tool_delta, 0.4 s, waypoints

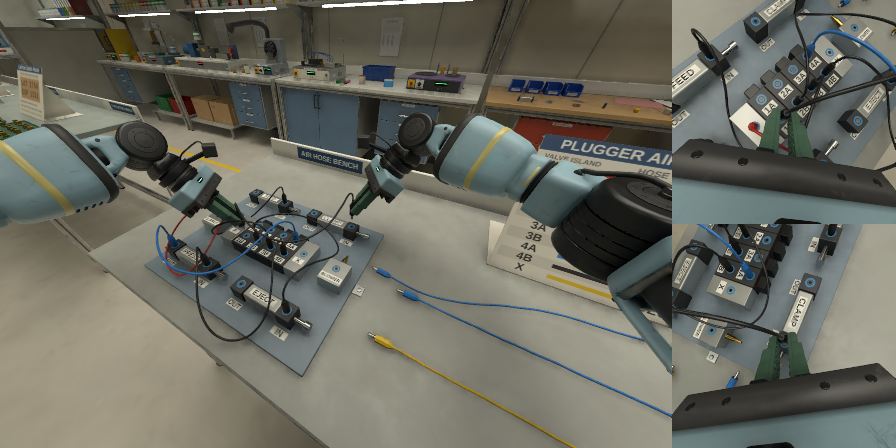R 49 328 442, -58 82 -4, -8 0 100, 12. L -232 328 403, 58 81 4, 6 0 -100, 12. Base. Head -1 41. Camera 426, 0 65 76, 100 0 0

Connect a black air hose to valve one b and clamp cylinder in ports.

R494497510500500500488 L493499509500500500488 B500500500
